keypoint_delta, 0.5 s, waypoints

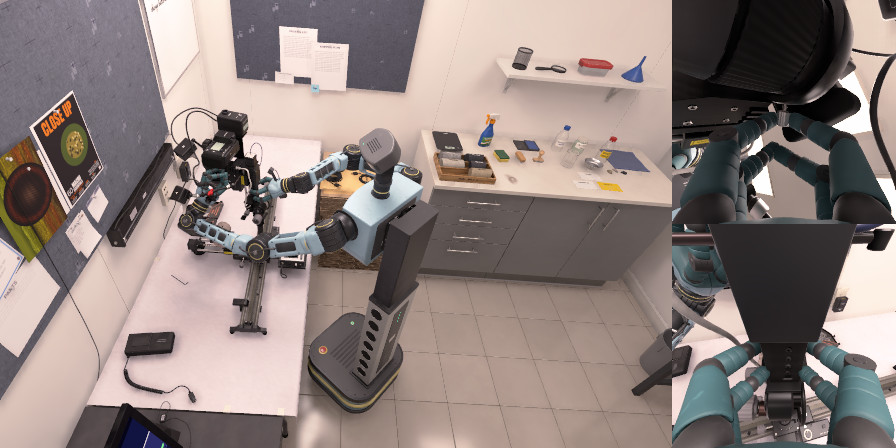R -245 1036 1269, -88 43 21, 23 0 97, 33, tips 19 -24 130, 19 25 130, -19 24 130, -19 -24 130. L -367 919 1226, 47 -68 56, -70 -67 -23, 7, tips 18 11 129, 19 -13 131, -19 -12 130, -19 -4 122. Base. Camera 1461, 6 68 73, 100 -8 0

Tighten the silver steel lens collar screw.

R499501500503499513497499485t500532486i499450461m499450463r499550460 L516522509455469476470464483t500503500i500498500m500499500r500502501 B500500500
